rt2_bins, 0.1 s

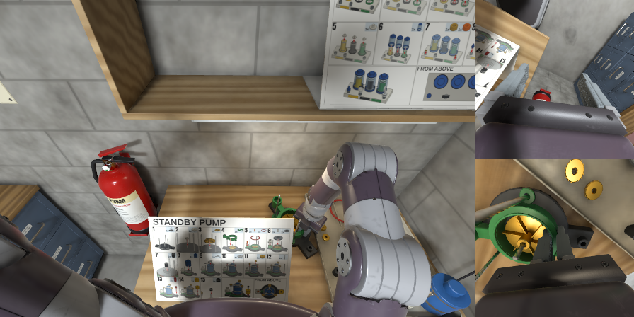R 416 -246 50, 2 0 -100, -68 -73 -2, 13. L 136 387 215, 0 -1 -100, -30 95 -1, 94. Base. Camera 24 2 805, 72 1 -69, 1 -100 0

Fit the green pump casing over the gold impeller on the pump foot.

0 128 128 128 128 129 128 255 128 128 128 128 128 128 0 128 128 128
